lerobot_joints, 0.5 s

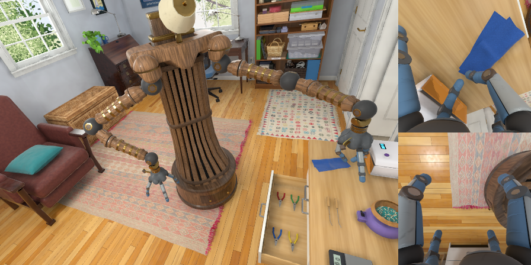R joints 98 74 -145 128 38 -64 -39, 291 -399 517, 0 0 -100, 0 100 0, 195, tips 0 -110 179, 109 0 179, 0 109 179, -109 0 179. L joints 37 79 -74 43 69 -91 59, 884 491 817, 2 3 -100, -57 -82 -4, 12, tips 0 16 179, 146 0 157, 0 -16 179, -144 0 159. Torso joints 191. Camera 1330 -375 1632, -78 23 -58, 39 91 -16
{"right_j1.pos": 98.2, "right_j2.pos": 73.5, "right_j3.pos": -144.6, "right_j4.pos": 127.7, "right_j5.pos": 38.2, "right_j6.pos": -63.6, "right_j7.pos": -38.9, "right_grip.pos": 100, "right_thumb_x.pos": 0.0, "right_thumb_y.pos": -109.6, "right_thumb_z.pos": 178.9, "right_index_x.pos": 109.4, "right_index_y.pos": 0.0, "right_index_z.pos": 179.0, "right_middle_x.pos": 0.0, "right_middle_y.pos": 109.4, "right_middle_z.pos": 179.0, "right_ring_x.pos": -109.4, "right_ring_y.pos": 0.0, "right_ring_z.pos": 179.0, "left_j1.pos": 36.7, "left_j2.pos": 79.2, "left_j3.pos": -74.3, "left_j4.pos": 42.9, "left_j5.pos": 69.3, "left_j6.pos": -91.0, "left_j7.pos": 59.4, "left_grip.pos": 6, "left_thumb_x.pos": 0.0, "left_thumb_y.pos": 15.8, "left_thumb_z.pos": 178.8, "left_index_x.pos": 146.1, "left_index_y.pos": 0.0, "left_index_z.pos": 157.2, "left_middle_x.pos": 0.1, "left_middle_y.pos": -16.0, "left_middle_z.pos": 179.0, "left_ring_x.pos": -143.9, "left_ring_y.pos": 0.0, "left_ring_z.pos": 159.5, "t1.pos": 190.7}

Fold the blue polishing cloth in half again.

{"right_j1.pos": 98.2, "right_j2.pos": 73.5, "right_j3.pos": -144.6, "right_j4.pos": 127.7, "right_j5.pos": 38.2, "right_j6.pos": -63.5, "right_j7.pos": -38.9, "right_grip.pos": 100, "right_thumb_x.pos": 0.0, "right_thumb_y.pos": -109.6, "right_thumb_z.pos": 178.9, "right_index_x.pos": 109.4, "right_index_y.pos": 0.0, "right_index_z.pos": 179.0, "right_middle_x.pos": 0.0, "right_middle_y.pos": 109.4, "right_middle_z.pos": 179.0, "right_ring_x.pos": -109.4, "right_ring_y.pos": 0.0, "right_ring_z.pos": 179.0, "left_j1.pos": 41.5, "left_j2.pos": 78.2, "left_j3.pos": -73.3, "left_j4.pos": 56.7, "left_j5.pos": 69.5, "left_j6.pos": -96.2, "left_j7.pos": 66.6, "left_grip.pos": 6, "left_thumb_x.pos": 0.0, "left_thumb_y.pos": 16.3, "left_thumb_z.pos": 178.4, "left_index_x.pos": 146.2, "left_index_y.pos": 0.0, "left_index_z.pos": 157.1, "left_middle_x.pos": 0.1, "left_middle_y.pos": -15.8, "left_middle_z.pos": 179.0, "left_ring_x.pos": -146.5, "left_ring_y.pos": 0.0, "left_ring_z.pos": 157.0, "t1.pos": 190.8}
